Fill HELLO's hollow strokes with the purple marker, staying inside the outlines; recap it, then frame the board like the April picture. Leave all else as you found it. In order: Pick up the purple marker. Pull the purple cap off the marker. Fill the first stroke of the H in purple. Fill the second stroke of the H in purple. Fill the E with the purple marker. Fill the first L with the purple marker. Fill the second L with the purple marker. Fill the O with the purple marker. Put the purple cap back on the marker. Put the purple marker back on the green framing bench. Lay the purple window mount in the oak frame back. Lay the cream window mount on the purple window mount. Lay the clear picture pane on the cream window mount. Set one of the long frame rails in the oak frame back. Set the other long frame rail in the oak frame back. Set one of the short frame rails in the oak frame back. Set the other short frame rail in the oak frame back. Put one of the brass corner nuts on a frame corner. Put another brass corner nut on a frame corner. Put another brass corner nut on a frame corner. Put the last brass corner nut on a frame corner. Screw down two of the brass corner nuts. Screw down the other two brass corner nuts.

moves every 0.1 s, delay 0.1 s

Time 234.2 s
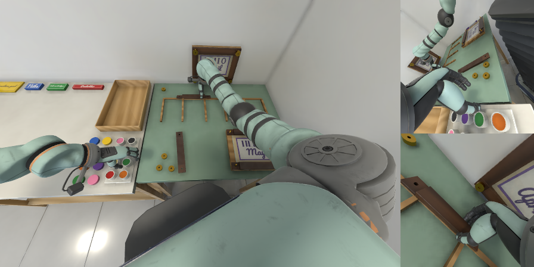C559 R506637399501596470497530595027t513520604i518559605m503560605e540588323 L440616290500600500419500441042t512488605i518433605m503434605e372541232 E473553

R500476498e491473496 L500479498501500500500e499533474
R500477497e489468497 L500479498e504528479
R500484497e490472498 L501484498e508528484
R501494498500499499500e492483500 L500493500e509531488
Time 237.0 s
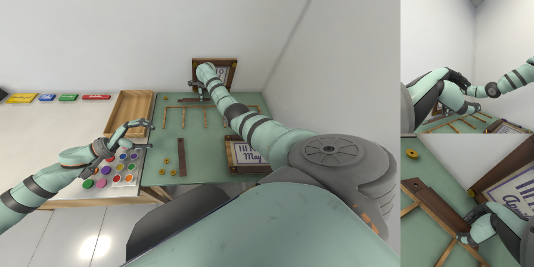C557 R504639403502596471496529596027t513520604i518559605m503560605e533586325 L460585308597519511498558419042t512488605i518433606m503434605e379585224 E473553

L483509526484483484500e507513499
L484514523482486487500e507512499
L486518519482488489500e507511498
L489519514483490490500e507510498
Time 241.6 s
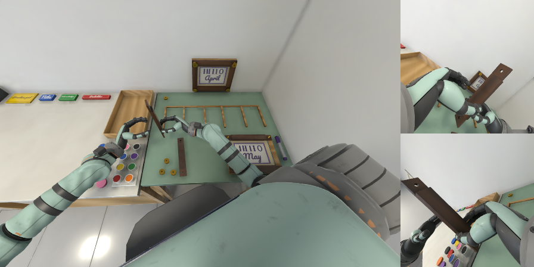C557 R461613331408502462462501592027t513520604i518559605m504559604e560622272 L449602325592500538538500408047t513491605i518431606m504431605e385594223 E473553

R499498495e501500500
R500498498500500501500
hold
hold
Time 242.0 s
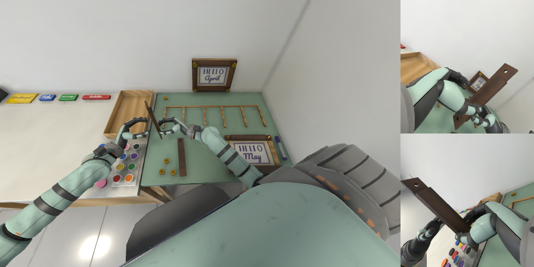C557 R461613330408500462462500592027t513520604i518559605m504559604e560622272 L449602325592500538538500408047t513491605i518431606m504431605e385594223 E473553

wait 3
R501499500
hold
hold
Rt501518495m500495498
hold
hold
R496499496500500501500
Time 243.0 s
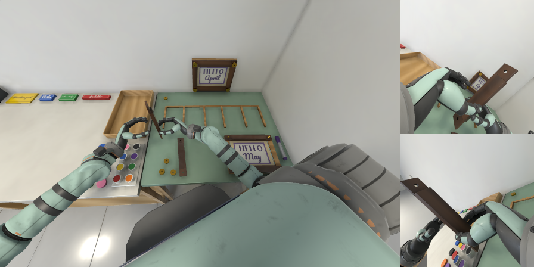C557 R461613330408500462462500592027t513520604i518559605m504560604e560622272 L449602325592500538538500408047t513491605i518431606m504431605e385594223 E473553

R491500494500501502500e495501499
R488500493499502503500e495501499
R489500494499502503500e494501499
R491500495e496500501
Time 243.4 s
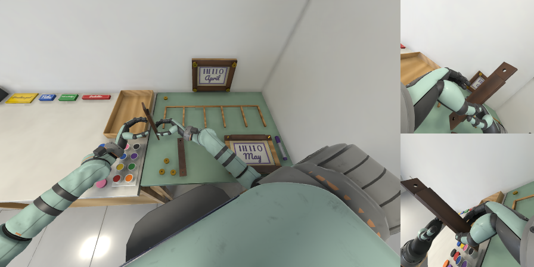C557 R456613328407496463463500593027t513520604i518559605m504560604e558623271 L449602325592500538538500408047t513491605i518431606m504431605e385595222 E473553

R493499496e499499504
R494499496501501500500e500499506
R495498497e501499506
R497498498500500500500
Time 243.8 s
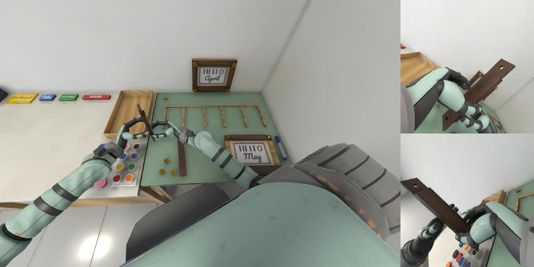C557 R453614326407496465465499594027t513520604i518559605m504560604e558623273 L449602325592500538538500408047t513491605i518431606m504431605e385594223 E473553

hold
hold
Lt500497500i500503500m500502500
Lt500491500i500508500m500508500
Lt500488500i500512500m500512500
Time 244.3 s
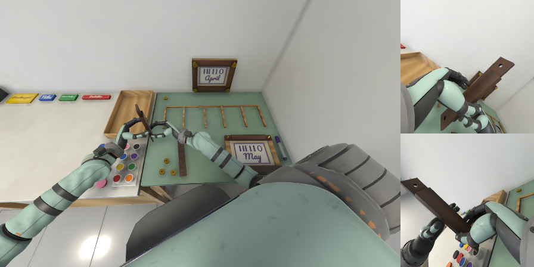C557 R452613326407496465465499593027t513520604i518559605m504560604e558622273 L449602325592500538538500408042t513488605i518434606m504433605e385594223 E473553

Lt500492500i500508500m500508500
Lt500495499i500503499m500501500
Lt501491498i500504498m500500499
Lt501485496i500508498m500503499
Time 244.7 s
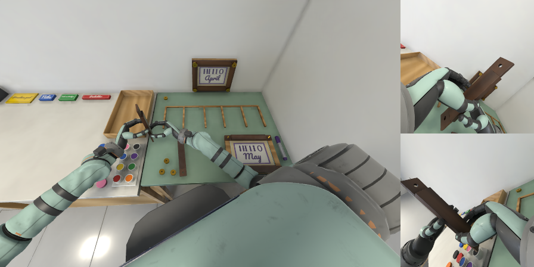C557 R452613326407496465465499593027t513520604i518559605m504560604e558622273 L449602325592500538538500408029t513482604i518440605m504439605e385594223 E473553

Li500509498m500504499
Lt501485497i500511498m500505499
Lm500506499
hold
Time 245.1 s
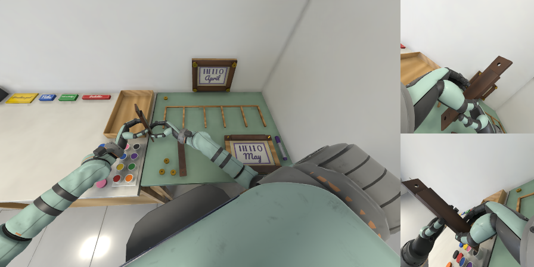C557 R452613326407496465465499593027t513520604i518559605m504560604e558622273 L449602325592500538538500408027t513481604i518441605m504440605e385594222 E473553

Lt501485496m500505499
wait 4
Rt500509498i500494499m500497500
Rt501500500i500499500m500499500
Rt500499500i500501500m500501500
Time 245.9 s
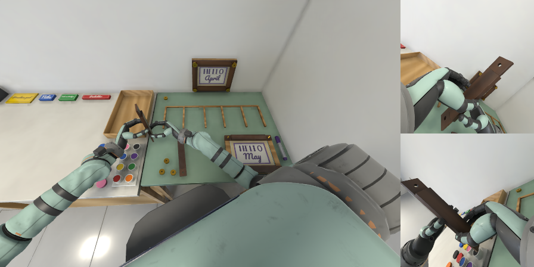C557 R452613326407496465465499593029t513518604i518560605m504560605e558622273 L449602325592500538538500408027t513481604i518441605m504441605e385594223 E473553

Rt500499500i500502500m500502500
Rt500498500i500502500m500503500
Rt500498500i500503500m500503500
Rt500493500i500506500m500506500
Ri500505500m500504500
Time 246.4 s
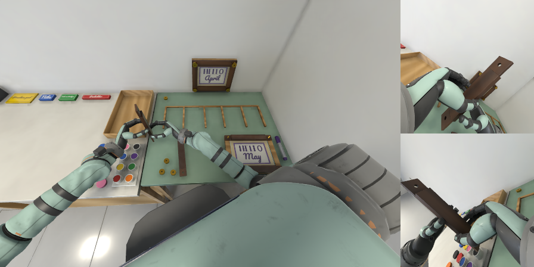C557 R452613326407496465465499593035t513516604i518563605m503564605e558622273 L449602325592500538538500408027t513481604i518441605m504441605e385594223 E473553

hold
hold
Rm500501501
hold
R504499500
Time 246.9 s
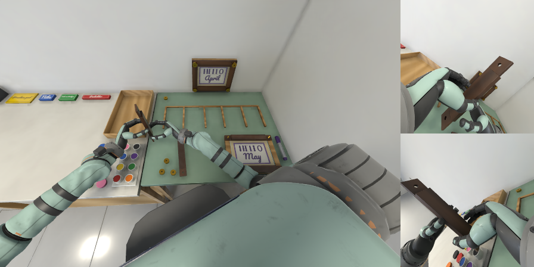C557 R452613326407496465465499593044t513511604i518567605m503568605e558622273 L449602325592500538538500408027t513481604i518441605m504441605e385594223 E473553

R510499502
R519499506
R529499511
R527499509
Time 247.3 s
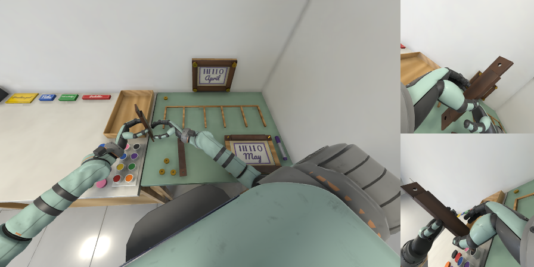C557 R460614329407496465465499593045t513511604i518567605m503568606e563622274 L449602325592500538538500408027t513481604i518441605m504441605e385594223 E473553

R514499504
hold
hold
hold
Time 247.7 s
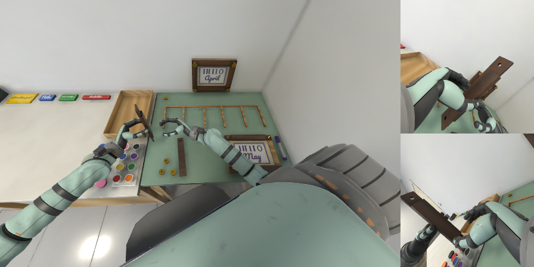C557 R463614330407496464464499593045t513511604i518567605m503568606e565621273 L449602325592500538538500408027t513481604i518441605m504441605e385594223 E473553

hold
hold
hold
Le505507497
hold
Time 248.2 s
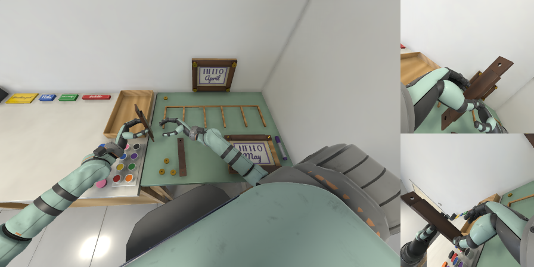C557 R463614330407496465464499593045t513511604i518567605m503568606e565621273 L449602325592500538538500408027t513481604i518441605m504441605e386596222 E473553

hold
Le504505498
hold
hold
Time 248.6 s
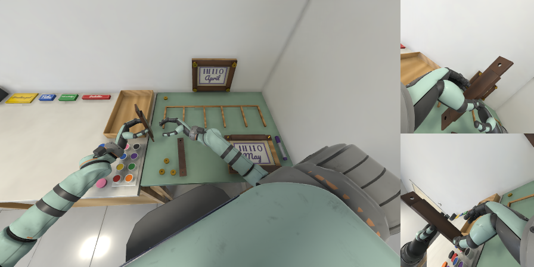C557 R463614330407496465465499593045t513511604i518567605m503568606e565621273 L449602325592500538538500408027t513481604i518441605m504441605e387597221 E473553

hold
hold
R503501501504499494500 L500499498498498507500
R505502504508497487500 L500500497496496515500
R505502505509497485500 L501500497495496517500
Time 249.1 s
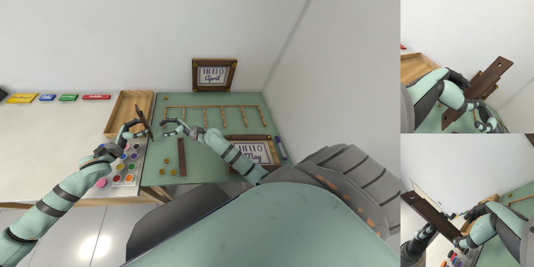C557 R464615331407503463463498593045t513511604i518567605m503568606e569619278 L449603325591507540540501408027t513481604i518441605m504441605e388599219 E473553

R505503504509497485500 L501499497495497517500
R505503504509497485500 L500499496496497517500
R505503504509497485500 L500500496496497517500
R505503504509497485500 L501501497496497517500
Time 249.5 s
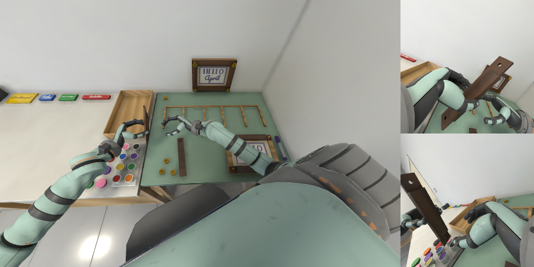C557 R466617333413529461458494591045t513511604i518567605m503568606e573616286 L449604323584533543544506410027t513481604i518441605m504441605e388599219 E473553

R504502504509497485500 L501500497496498517500
R504502504509497485500 L501500497496499518500
R504503504509497485500 L501501497496499518500
R504504503509497484500 L500502497496500517500
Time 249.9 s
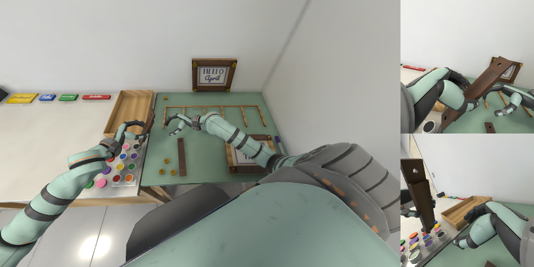C557 R469621335426556464452493587045t513511604i518567605m503568606e574613292 L448606322568559543544513411027t513481604i518441605m504441605e388598223 E473553

R504503503509497484500 L500503496496501517500e494488514
R504503503509497485500 L501503496496503517500
R503503503509497485500 L501503497497504517500
R503503503509497485500e493495512 L500505497497506517500
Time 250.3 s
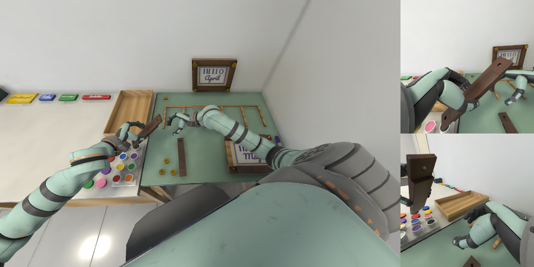C557 R470623337440574469447493584045t513511604i518567605m503568606e573609299 L448608321554575538538518409027t513481604i518441605m504441605e385593228 E473553

R504503503509497485500 L500506497497509515500
R503503503509497485500 L501506497497511513500
R503504503509497485500 L500506498497513512500
R503504503509497485500 L500507498497514511500
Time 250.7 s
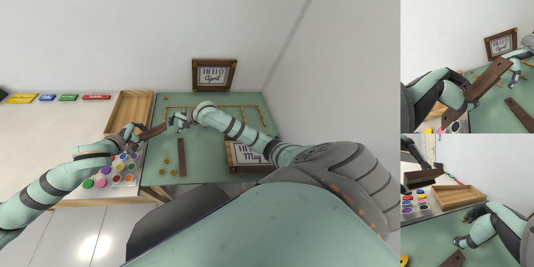C557 R473626339463591480441494581045t513511604i518567605m503568606e570607304 L448613320539588526517521404027t513481604i518441605m504441605e382586233 E473553

R503504502509497484500 L500507497498515510500t502485496i499510497m500505497
R503504503510497484500 L500507497498515510500
R503504503509497485500 L500507497497514510500
R503504502509497485500 L500507497497514510500
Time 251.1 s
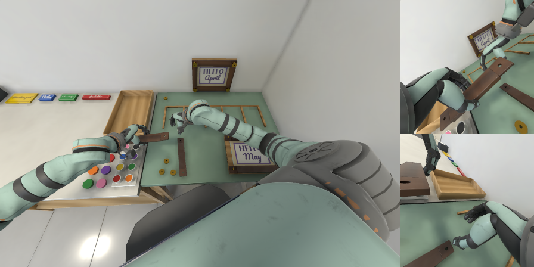C557 R475629341484598490437497578045t513511604i518567605m503568606e566604309 L447617319531594517495519402027t513481604i518442605m504441604e380578237 E473553

R503504502508498486500 L501507498497515510500
R502502501505499492500 L501507498497515510500
R501499500502499497500 L501507497498514510500
R501498499 L501507497498514510500
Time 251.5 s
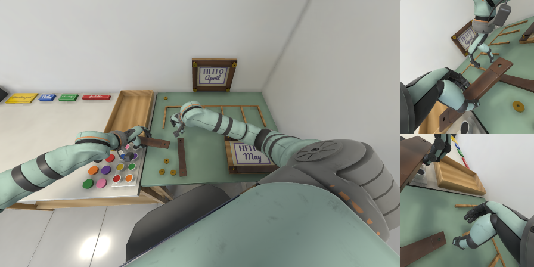C557 R476631342500600500435500576045t513511604i518567605m503568606e563604311 L447621318516598507469512406027t514481604i518442605m504441604e379572242 E473553

L501508497497514510500
L501508497497514511500
L501507497498514510500
L500503498498509506500
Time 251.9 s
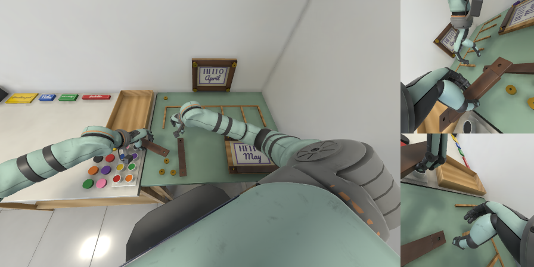C557 R476631342500600500435500576045t513511604i518567605m503568606e563604311 L447625317503600501450503413027t514481604i518442605m504441604e380567247 E473553

hold
L501498499500500500500
hold
hold
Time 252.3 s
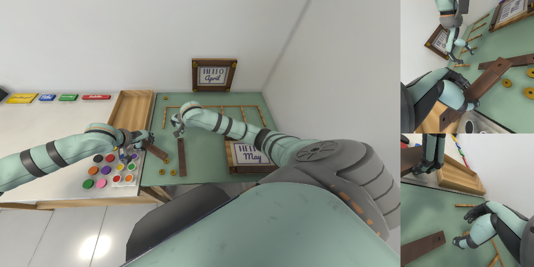C557 R476631342500600500435500576045t513511604i518567605m503568606e563604311 L446626317500600500446500416027t514481604i518442605m504441604e381566248 E473553

B500500495
B500501486
Lt500484496i499509498m501504499 B500502476
B500503467
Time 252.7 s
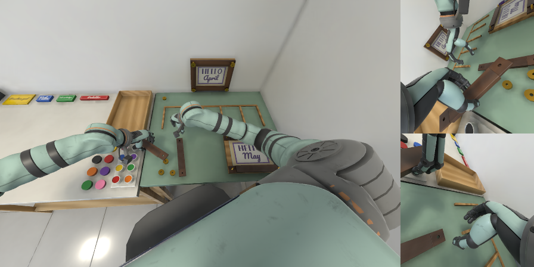C557 R476631342500600500435500576045t513511604i518567605m503568606e563604310 L446626317500600500446500416027t514481604i518441605m504441604e381566250 E473553

B499504458
B499504450
B499504442
B500505436
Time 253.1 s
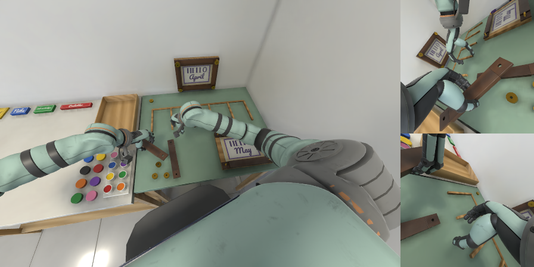C557 R476630342500600500435500576045t513511604i518567605m503568606e563604311 L447626317500600500446500416027t513481604i517441605m504441604e381566248 E473553

B500506431
B499506426
B499506423
B500507421
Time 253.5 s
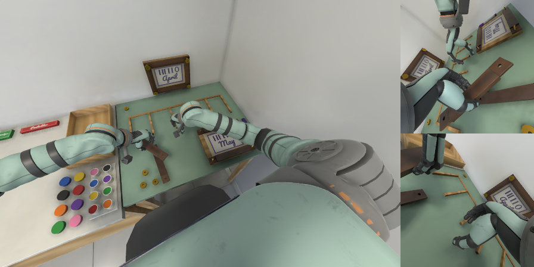C557 R476631342500600499435500576045t513511604i518567605m503568606e565604309 L447626316500600500446500416027t513481604i517441605m504441604e381566252 E473553

B500507421
B499506421
L500499499 B499506423
B499506426
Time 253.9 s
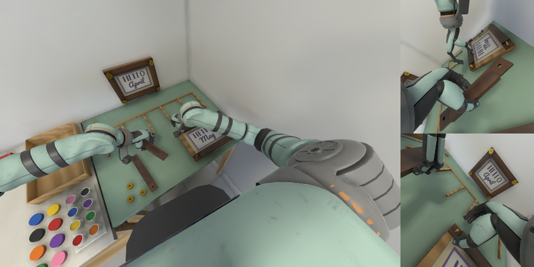C557 R476631342500600500435500576045t513511604i518567605m503568606e565604309 L447626317500600500446500416027t513481604i517441605m504441604e381566252 E473553

B500506431
B500505436
B499505443
B499504450
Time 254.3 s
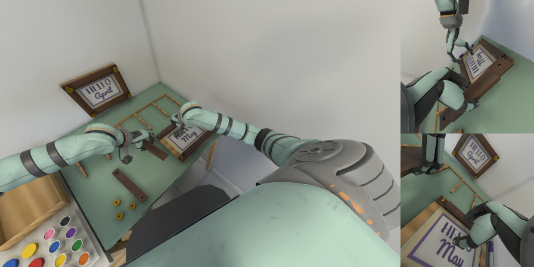C557 R476631342500600500435500576045t513511604i518567605m503568606e564604309 L447626317500600500446500416027t513481604i517441605m504441604e381566250 E473553

B500504458
B500503467
B500502476
B500501486
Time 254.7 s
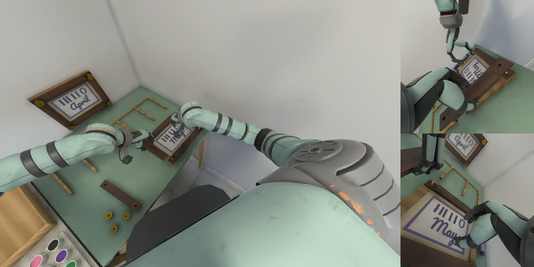C557 R476631342500600500435500576045t513511604i518567605m503568606e563604310 L446626317500600500446500416027t513481604i517441605m504441604e381566249 E473553

hold
hold
B500500500
E512500
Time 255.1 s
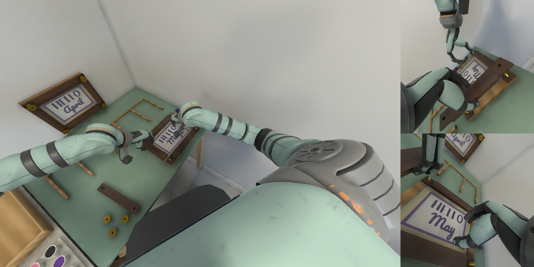C557 R476631342500600500435500576045t513511604i518567605m503568606e563604311 L447626316500600500446500416027t513481604i517441605m504441604e381566248 E473553

E539500
E572500
E601500
E614500
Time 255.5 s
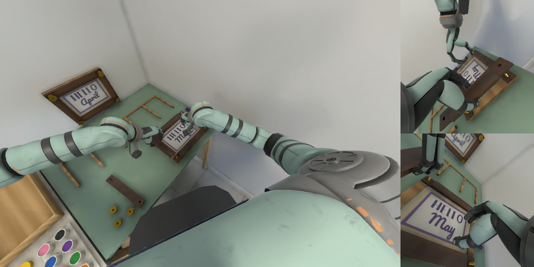C557 R497630344500600500450500587045t513511604i518567605m503568606e576603297 L463626325500600500431500428027t513481604i517441605m504441604e386566270 E484553

E609500
E585500
E551500
hold
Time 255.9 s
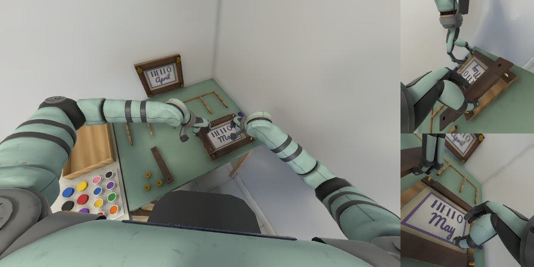C557 R546630334500600500492500600045t513511604i518567605m503568606e597603257 L507625330500600500407500464027t513481604i517441605m504441604e413566314 E509553

hold
Lt502484496i501510498m499504500
hold
hold
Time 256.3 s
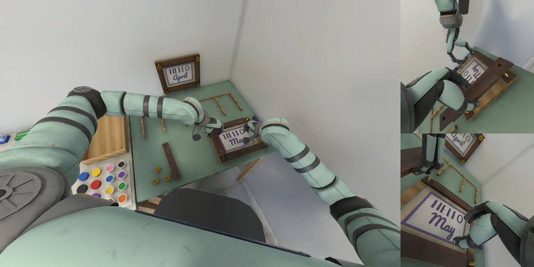C557 R551630331500600500497500600045t513511604i518567605m503568606e598603252 L512625330500600500405500469027t513480604i518441605m504440605e417566318 E512553

hold
L505508500500500499500
L511518501500500498500
L511521501501500498500
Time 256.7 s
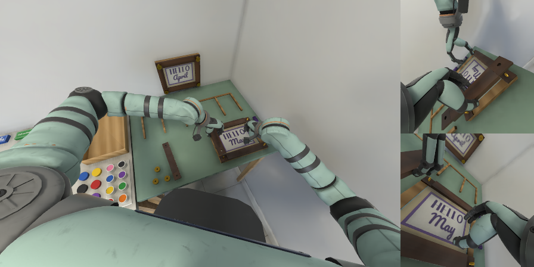C557 R551630331500600500497500600045t513511604i518567605m503568606e598603252 L513628330501600500405501469027t513480604i518441605m503440605e420569318 E512553

L507519500
L503515499
L501511499
L500507499
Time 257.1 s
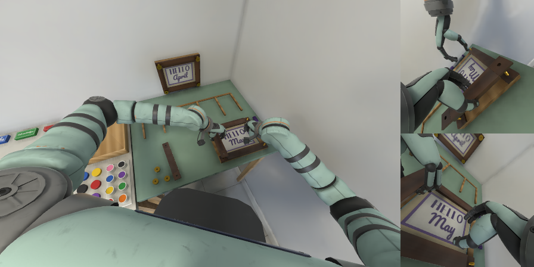C557 R551630331500600500497500600045t513511604i518567605m503568606e598603252 L516637330502600500405502469027t513480604i518441605m503440605e422575316 E512553

L499504499
hold
L500499499
hold
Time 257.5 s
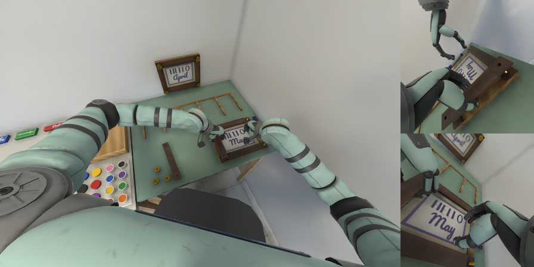C557 R551630331500600500497500600045t513511604i518567605m503568606e598603252 L516639330502600501405502469027t513480604i518441605m503440605e422576316 E512553

hold
Lm500505498
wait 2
L500501499500499499500
L500503499501499499500
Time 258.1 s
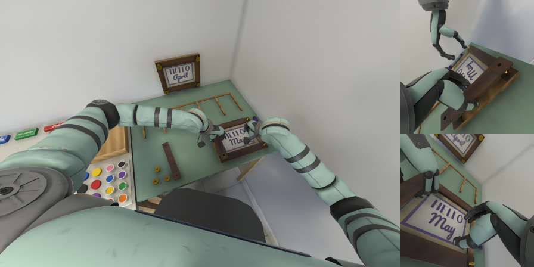C557 R551630331500600500497500600045t513511604i518567605m503568606e598603252 L516639330503600501405503469027t513480604i518441605m503440605e422576316 E512553

L500504498
L500504498501500500500
L500504498
L500503499
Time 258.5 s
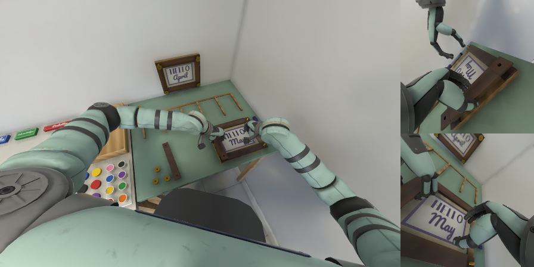C557 R551630331500600500497500600045t513511604i518567605m503568606e598603252 L516641330503600502405504468027t513480604i518441605m503440605e422578315 E512553

L500502499
L500501499
L499500499
hold
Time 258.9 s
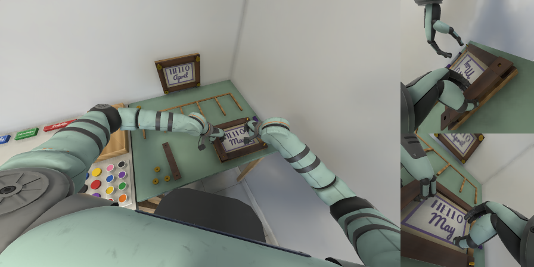C557 R551630331500600500497500600045t513511604i518567605m503568606e598603252 L516643330503600502405504468027t513480604i518441605m503440605e423579315 E512553

hold
L500499499
hold
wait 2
L499499499498500499500
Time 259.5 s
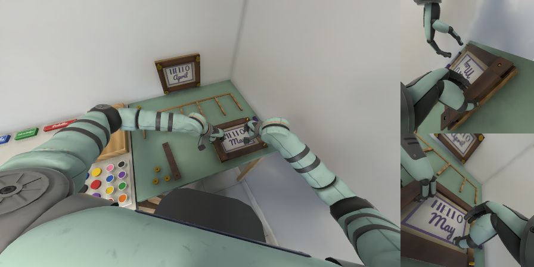C557 R551630331500600500497500600045t513511604i518567605m503568606e598603252 L516643330503600502405504468027t513480604i518441605m503440605e423579315 E512553

L499500498496500498500
L499501498
L499501499499500500500
L499500500
